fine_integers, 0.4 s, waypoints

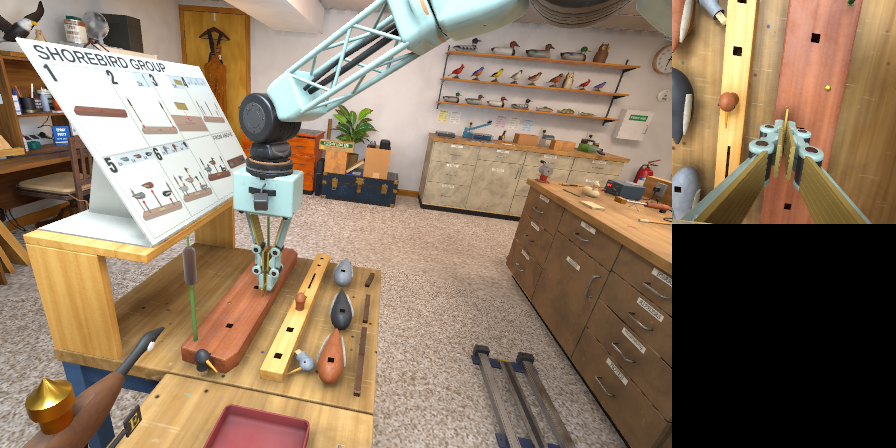R 1001 -388 861, 0 0 -100, 100 2 0, 3. Camera 780 215 1254, 12 -92 -37, -98 -17 9
100145,-38790,86062,22006,22380,41,267

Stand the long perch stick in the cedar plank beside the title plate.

100144,-38805,86725,22002,22381,36,1600
